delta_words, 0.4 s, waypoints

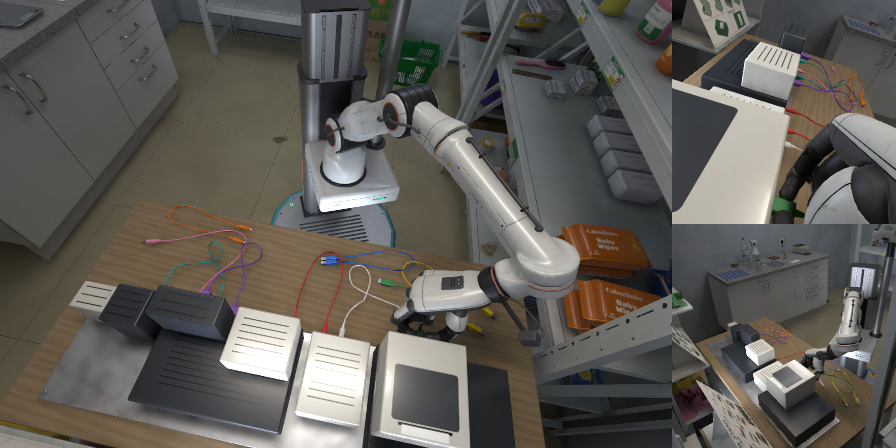R 214 709 199, -9 95 -29, -95 1 32, 2, tips 23 50 155, 26 82 158, 9 64 89, -14 61 80, -31 59 73. Base. Camera 810, 5 82 57, 100 -5 0

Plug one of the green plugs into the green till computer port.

R left 2 near 6 tipnear 1 tipright 5 close 2t506527485i506472483m500500500r499500500l500500500 B500500500
